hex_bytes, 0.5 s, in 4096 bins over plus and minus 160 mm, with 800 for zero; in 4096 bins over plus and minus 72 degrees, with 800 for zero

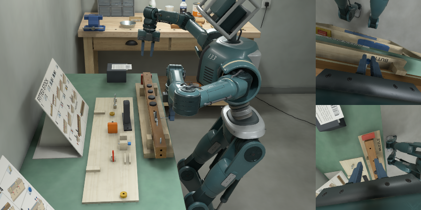R -36 651 1807, -8 99 -10, 99 8 7, 35. L 84 779 1375, -1 100 0, 11 0 -99, 13. Base. Camera 1733, 1 47 88, 100 -3 0

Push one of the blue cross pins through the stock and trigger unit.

800800800800800800AEA7C57FC8018007F1800FF6800800800
